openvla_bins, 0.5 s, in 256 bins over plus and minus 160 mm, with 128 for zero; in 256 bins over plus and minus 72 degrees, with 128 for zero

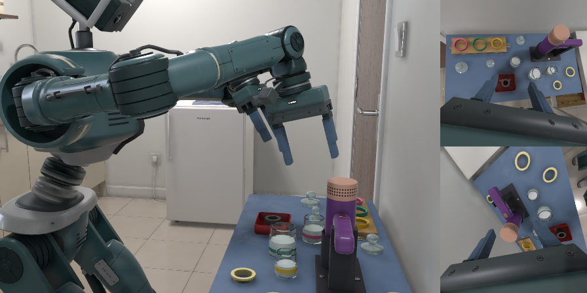R 170 15 891, 27 95 15, -85 16 50, 80. L 122 -31 1123, 45 89 -5, -45 18 -87, 63. Base. Camera 435, 0 -98 -20

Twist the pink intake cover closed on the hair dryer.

83 117 107 123 122 106 184 128 128 128 128 128 128 147 128 128 128
